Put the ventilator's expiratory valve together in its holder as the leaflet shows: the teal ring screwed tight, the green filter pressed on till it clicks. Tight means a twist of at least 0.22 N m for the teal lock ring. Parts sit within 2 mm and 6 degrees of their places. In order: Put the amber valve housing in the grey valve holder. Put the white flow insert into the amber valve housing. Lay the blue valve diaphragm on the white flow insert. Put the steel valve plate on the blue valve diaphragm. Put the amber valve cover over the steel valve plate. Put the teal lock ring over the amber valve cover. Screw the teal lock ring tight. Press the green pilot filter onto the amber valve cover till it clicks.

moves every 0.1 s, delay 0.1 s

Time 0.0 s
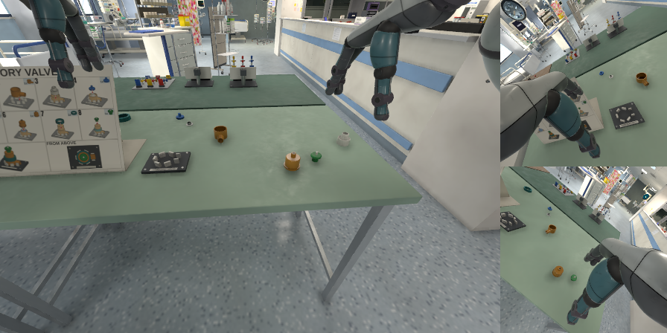C538 R551535347500600501474499597119t521486652i530630654m506630655e642555300 L413524357501600500525500403119t521514652i530370654m506370654e363550274

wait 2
R499500500
R498500499499501501500
R497500499498501503500
R496500499498502504500e502498498
R495501498497503505500e504495496
R495500497497503506500e505497495
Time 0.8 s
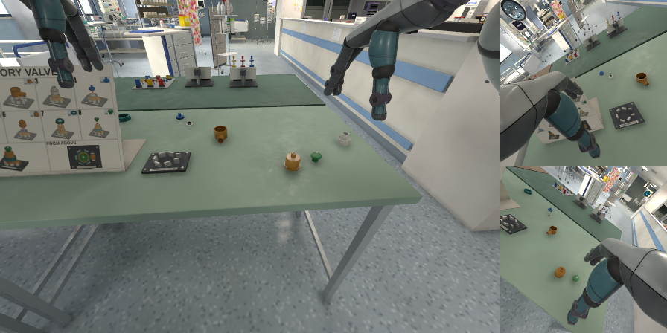C538 R549535346496600498476501597119t521486652i530630654m506630655e643554300 L413524357501600500525500403119t521514652i530370654m506370654e363550274

R493500496496503507500e504497496
R492500496495504508500e504497496
R491500496494505508500e505497496
R490499496493506509500e505496496
R490499495492507511500e504495495
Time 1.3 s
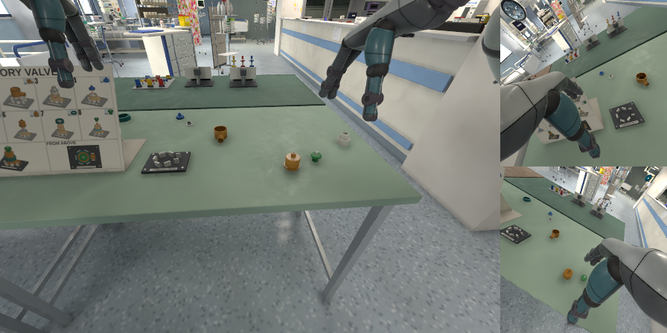C538 R545535344482598490483507598119t521486652i530630654m506630655e645552298 L413524357501600500525500403119t521514652i530370654m506370654e363550274

R489498494491507512500e505495494
R489498493490508512500e507496493
R488497493489509513500e506494493
R487496493487510514500e507493492
R488494493486511514500e506494493
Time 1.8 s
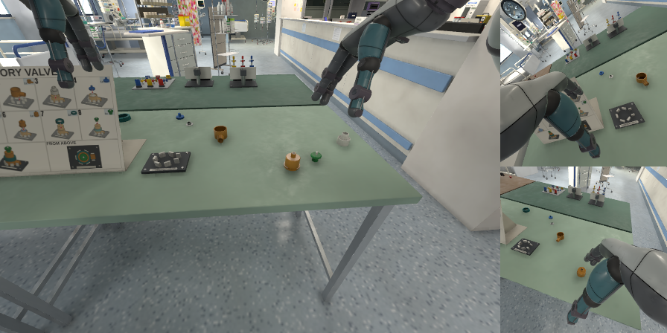C538 R537533340460589478494522597119t521486652i530630654m506630655e648549295 L413524357501600500525500403119t521514652i530370654m506370654e363550274

R488494493485512515500e506495492
R488492493483513515500e508495491
R489491493481514515500e509494490
R489489494480515515500e509494490
R490488495479516516500e509493488
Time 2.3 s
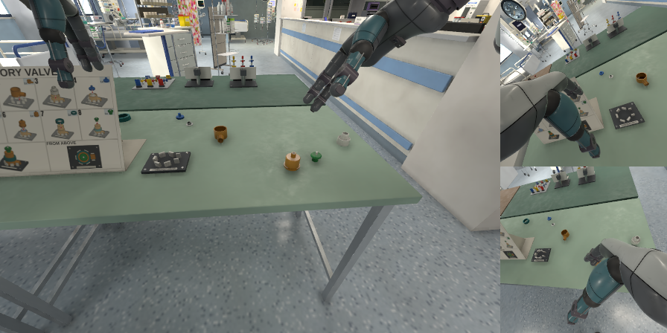C538 R529527335429562466507554584119t521486652i530630654m506630655e651546291 L413524357501600500525500403119t521514652i530370654m506370654e363550274

R491487495477516516500e508492488
R493486496475517516500e509493487
R494484498473518515500e508494489
R495483499471518515500e509495488
R497483501470518515500e508493487
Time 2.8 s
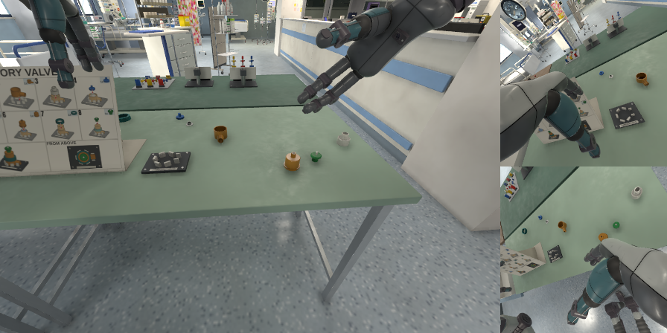C538 R524519334408528471509585552119t521486652i530630654m506630654e655543285 L413524357501600500525500403119t521514652i530370654m506370654e363550274

R499482501468518515500e510495485
R500482502466518516500e509493484
R501482502464518516500e510495483
R502483503462518516500e510494482
R503484503460518516500e510495481
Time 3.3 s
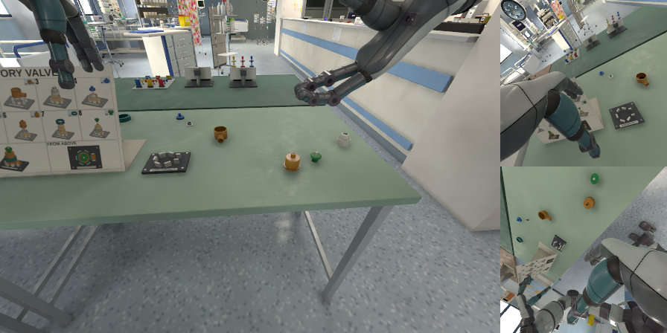C538 R523508336401490499490599493119t521486652i530630654m506630654e660540277 L413524357501600500525500403119t521514652i530370654m506370654e363550274

R504484503458517517500e512494478
R505485503455516519500
R507487503453516520500
R509491505450516520500
R511494507448516522500
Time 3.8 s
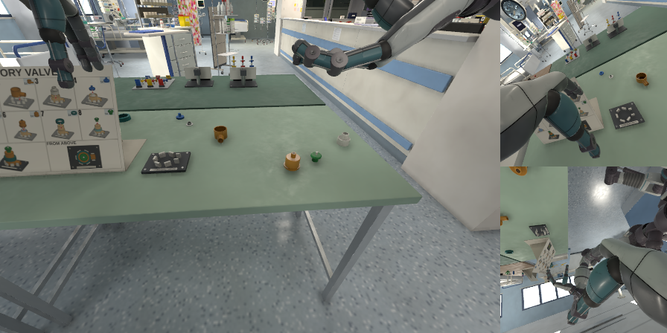C538 R526500339414477545451557434119t521486652i530630654m506630654e666537264 L413524357501600500525500403119t521514652i530370654m506370654e363550274

R512497510447515524500
R514499512447515525500
R515500514448514526500e508496475
R514499517452514526500
R513498520457514525500
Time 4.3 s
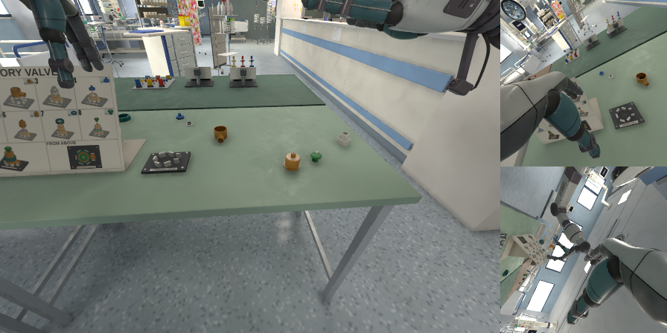C538 R535499348437509577429453448119t521486652i530630654m506630654e670535250 L413524357501600500525500403119t521514652i530370654m506370654e363550274

R512499523462514523500
R509497524468514522500
R508496526473514519500
R506497526477514515500
R506500525479514511500
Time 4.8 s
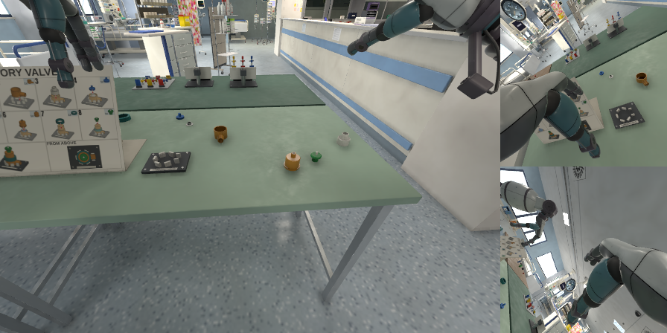C538 R540500359448533579446416499119t521486652i530630654m506630654e669536252 L413524357501600500525500403119t521514652i530370654m506370654e363550274

R505503523480513508500
R505508520480513506500
R505512517481512504500
R504516513481511502500
R503518508481510500500
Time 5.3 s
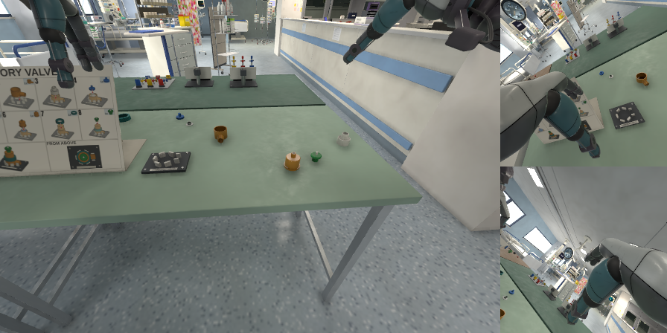C538 R544505370459555572462417542119t521486652i530630654m506630654e666537262 L413524357501600500525500403119t521514652i530370654m506370654e363550274

R502520504481510499500e493496517 Le500501500
R501520500481509498500
R502521497481508497500
R501522494481507496500
R501520491483506495500e493494514 Le500501500
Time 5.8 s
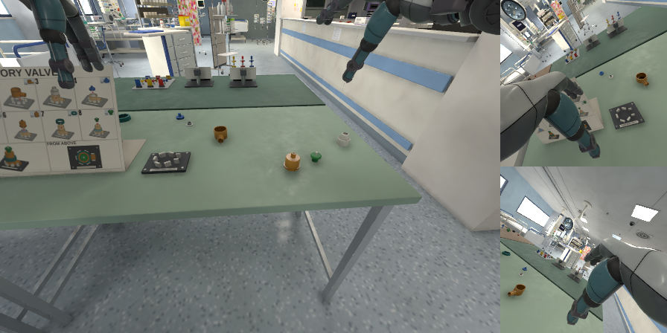C538 R546517370470578555470437572119t521486652i530630654m506630654e663535270 L413524357501600500525500403119t521514652i530370654m506370654e363550274

R501518489483505495500e493493514
R501517487484504494500e492493513
R502516486485504494500e493494512
R502514485486504494500e494495512
R502512484487503494500e494494510
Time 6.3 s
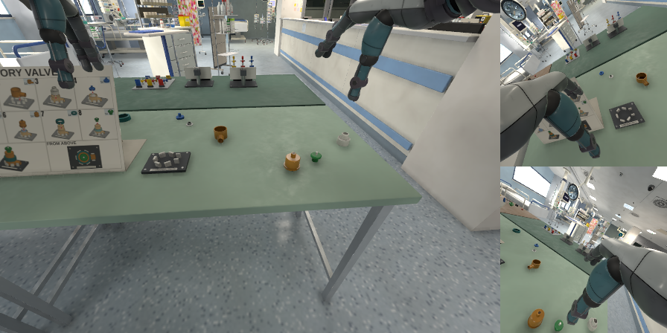C538 R547528362482594530473466590119t521486652i530630654m506630654e660532275 L413524357501600500525500403119t521514652i530370654m506370654e363550274

R502510484488502494500
R503508484489502494500
R503508485490502494500
R503507486491501494500
R503505488491501495500
